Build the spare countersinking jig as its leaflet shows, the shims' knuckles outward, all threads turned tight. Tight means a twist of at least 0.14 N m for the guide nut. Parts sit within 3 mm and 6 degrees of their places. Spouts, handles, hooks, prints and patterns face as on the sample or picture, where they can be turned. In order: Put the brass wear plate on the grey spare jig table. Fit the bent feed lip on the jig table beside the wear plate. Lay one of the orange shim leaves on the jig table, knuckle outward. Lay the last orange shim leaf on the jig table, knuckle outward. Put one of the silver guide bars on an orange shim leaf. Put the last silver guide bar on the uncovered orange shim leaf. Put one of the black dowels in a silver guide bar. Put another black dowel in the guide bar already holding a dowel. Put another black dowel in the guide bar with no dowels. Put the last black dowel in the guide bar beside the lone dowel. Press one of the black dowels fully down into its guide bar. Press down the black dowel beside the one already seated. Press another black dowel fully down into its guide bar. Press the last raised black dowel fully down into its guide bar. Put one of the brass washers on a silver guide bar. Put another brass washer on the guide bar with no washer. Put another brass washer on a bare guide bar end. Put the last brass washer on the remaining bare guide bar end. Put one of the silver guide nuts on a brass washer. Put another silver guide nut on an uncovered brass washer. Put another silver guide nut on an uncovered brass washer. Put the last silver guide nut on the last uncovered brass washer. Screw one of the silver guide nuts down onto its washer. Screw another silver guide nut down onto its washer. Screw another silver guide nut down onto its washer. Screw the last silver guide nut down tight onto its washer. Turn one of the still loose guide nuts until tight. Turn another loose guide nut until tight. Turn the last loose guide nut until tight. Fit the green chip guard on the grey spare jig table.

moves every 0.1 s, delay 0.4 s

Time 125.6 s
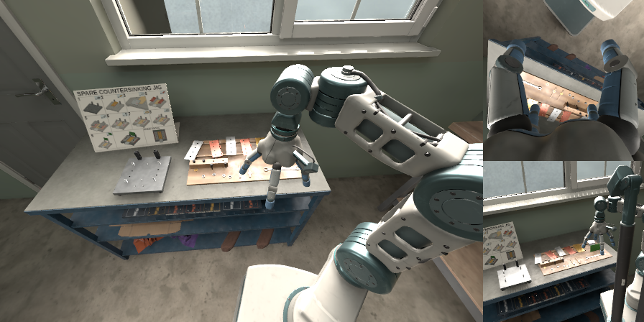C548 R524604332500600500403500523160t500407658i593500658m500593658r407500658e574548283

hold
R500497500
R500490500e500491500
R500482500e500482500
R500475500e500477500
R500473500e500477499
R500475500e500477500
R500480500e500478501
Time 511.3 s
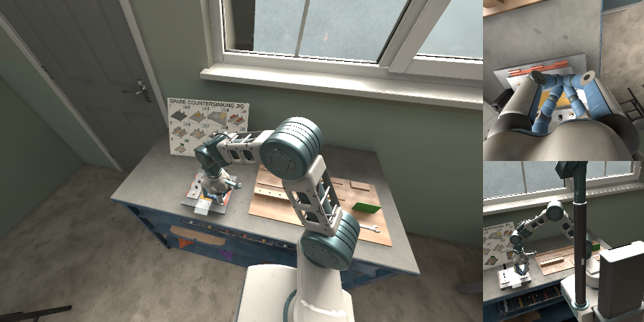C548 R475665351500600500415500447006t500487657i513500658m500513658r487500658e525561315

R500500500500444500500
R500501500500448500500
R500504500500467500500
R501506500500491500500
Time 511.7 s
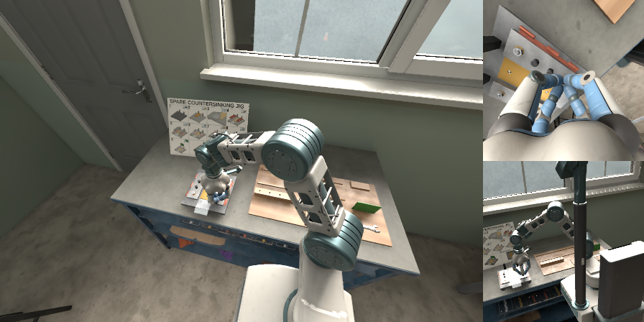C548 R475665351500600500472500404006t500487657i513500658m500513658r487500658e525561315

R500505500500520500500
R500504500500544500500t500501500
R500503500500555500500
R500503500500558500500i499500499
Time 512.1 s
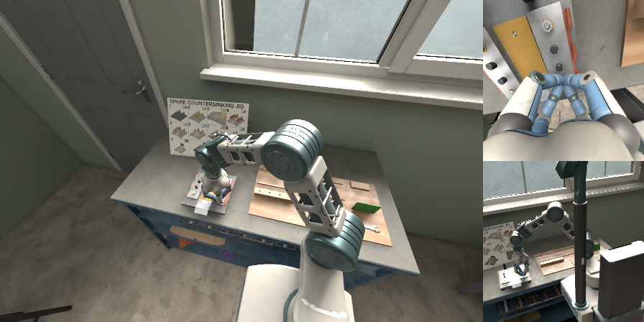C548 R475666351500600500530500405006t500487657i513500658m500513658r487500658e525562316

R500503500500558500500m500498499
R500503500500558500500i498500499r502500500
R500503500500558500500
R500503500500558500500
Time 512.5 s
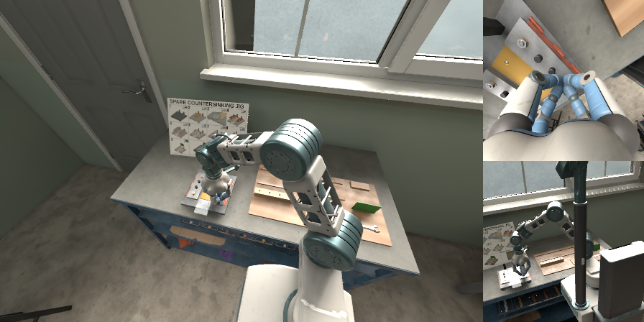C547 R475666351500600500471500404007t500487658i513500658m500513658r487500658e524562316

R500503500500557500500t500502499m500498499r502500499e499502501
R500503500500557500500
R500503500499558500500i497500499m500497499
R500503500499558500500
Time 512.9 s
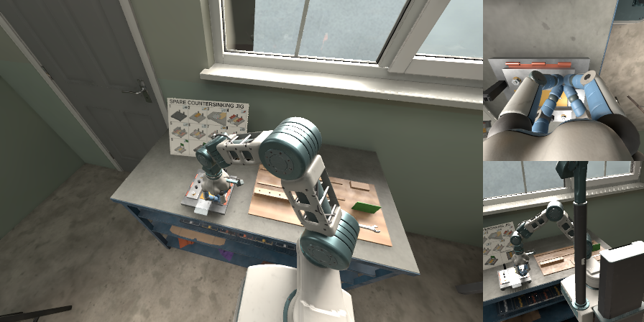C547 R475666351500600500410500457006t500487658i513500658m500513658r487500658e524561316

R500503500500558500500
R500503500500558500500i497500499
R500503500500557500500
R500503500500557500500r503500498
